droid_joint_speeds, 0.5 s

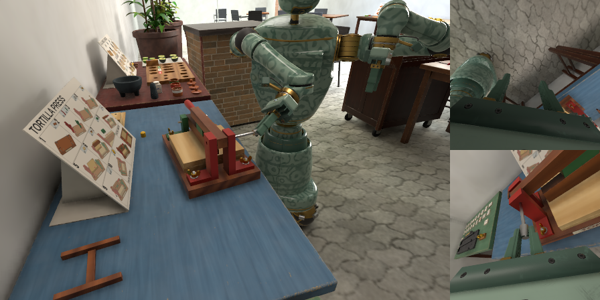R joints 120 -15 -129 55 -141 91 116, 729 -16 144, 76 -44 -48, -65 -57 -49, 17. L joints 122 69 -82 122 144 -121 -13, 457 298 212, 19 -6 -98, 93 -32 20, 60. Torso joints 201. Base. Camera 1395 115 483, -81 -29 -51, -32 95 -3

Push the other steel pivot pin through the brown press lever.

[-0.02, 0.04, 0.00, -0.03, 0.00, -0.05, -0.02, 1.00, 0.00, 0.00, 0.00, 0.00, 0.00, 0.00, 0.00, 0.46, 0.000, 0.000, 0.000, 0.000]
